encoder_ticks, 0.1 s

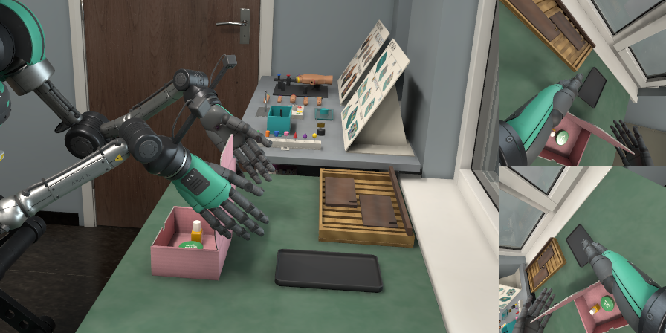R joints 43 36 -26 101 58 -64 104, 614 -103 194, 22 93 -31, 68 -37 -64, 30, tips 56 104 74, 27 143 97, 4 154 102, -18 144 97, -40 123 85. L joints 38 14 -15 101 41 -76 96, 611 50 195, 21 -93 -30, -68 -36 64, 28, tips 56 -104 74, 26 -140 101, 4 -153 102, -17 -145 97, -40 -123 85. Torso joints 215. Base. Camera 738 -1159 603, -8 94 -34, 100 9 2
2540,2462,1748,3200,2713,1322,3226,30,56,104,74,27,143,97,4,154,102,-18,144,97,-40,123,85,2480,2204,1882,3202,2511,1178,3144,28,56,-104,74,26,-140,101,4,-153,102,-17,-145,97,-40,-123,85,215,0,0,2048

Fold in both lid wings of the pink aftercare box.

2506,2470,1747,3263,2669,1321,3289,30,56,104,75,27,143,97,4,154,101,-18,144,97,-40,123,85,2442,2198,1866,3263,2465,1175,3196,28,56,-104,74,26,-143,98,4,-154,102,-17,-145,97,-40,-123,85,215,0,0,2048
